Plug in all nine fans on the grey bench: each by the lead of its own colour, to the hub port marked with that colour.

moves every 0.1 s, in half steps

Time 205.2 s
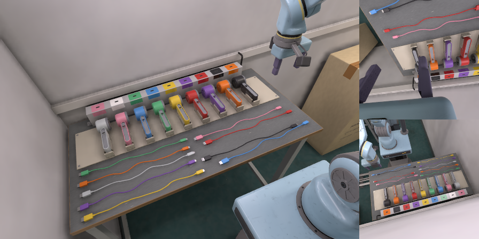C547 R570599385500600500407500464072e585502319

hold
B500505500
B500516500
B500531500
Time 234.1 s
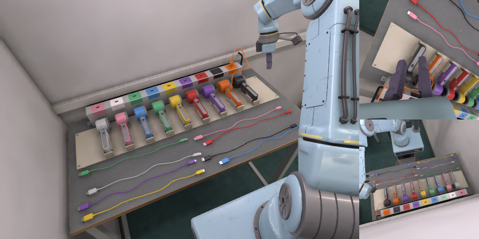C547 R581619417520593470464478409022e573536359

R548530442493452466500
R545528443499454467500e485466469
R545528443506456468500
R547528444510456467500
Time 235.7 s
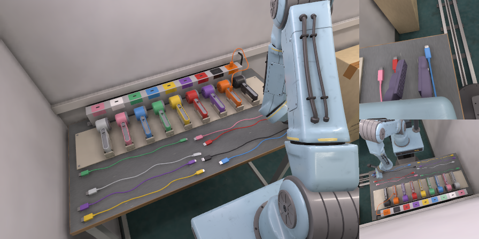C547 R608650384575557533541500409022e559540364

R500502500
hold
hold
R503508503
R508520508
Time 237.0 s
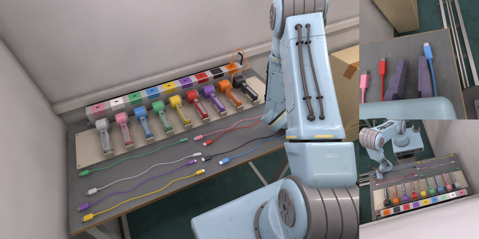C547 R611659383574558534542500409022e562549370

R510500478
R509500480
R500488485
R489472491
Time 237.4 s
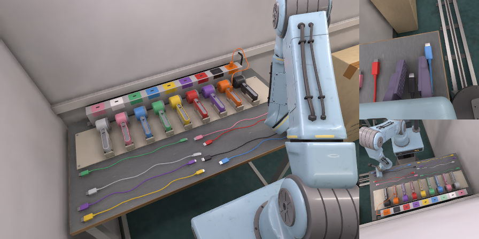C547 R612658380574558534542500409022e563548369

R471468487
R454474481
R451480478
R456484480
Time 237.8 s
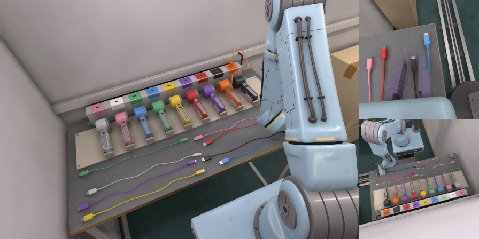C547 R602652375574558534542500409022e557542365

R473492488
R489496495
hold
hold
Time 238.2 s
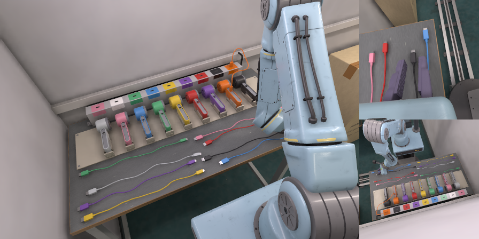C547 R600651374574557534542500409022e554540364

R508514508500504500500
R515526515500510500500
R515530515500510500500
R510530511500508500500
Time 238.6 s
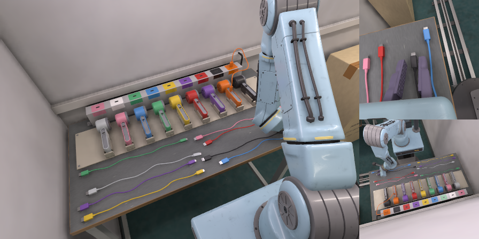C547 R603656377576557529536500407022e555545368

R508528508
R503522503
R500510500
R500506500500500500490
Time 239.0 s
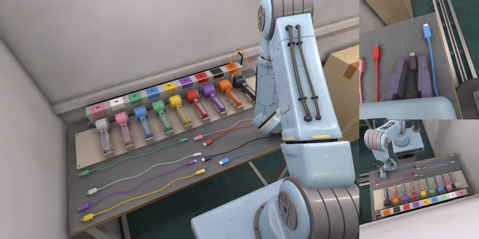C547 R603659378577557529535500406022e556549370

R500506500499500502478
hold
hold
hold
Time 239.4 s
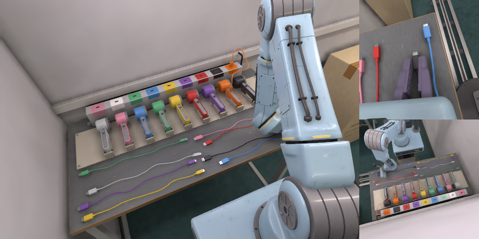C547 R603659378577557529534501406011e556549370

hold
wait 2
R500494500
R501480503
R507456510500506500500
